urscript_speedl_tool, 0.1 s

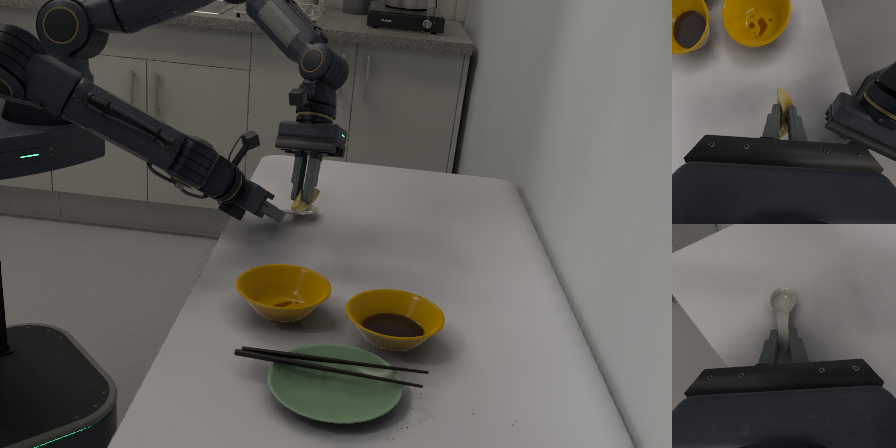R -68 532 1303, 59 58 56, 69 -1 -72, 15. L -17 448 1190, -8 88 -47, -89 14 43, 10. Camera 1308, 4 38 92, 100 -9 0

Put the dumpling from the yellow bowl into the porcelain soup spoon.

speedl(in_tool([0.000, 0.000, 0.000, 0.00, 0.00, 0.00]), a=5) # right
rq_move(226) # right
speedl(in_tool([-0.169, 0.087, -0.090, -0.12, 0.04, 0.26]), a=5) # left
rq_move(237) # left
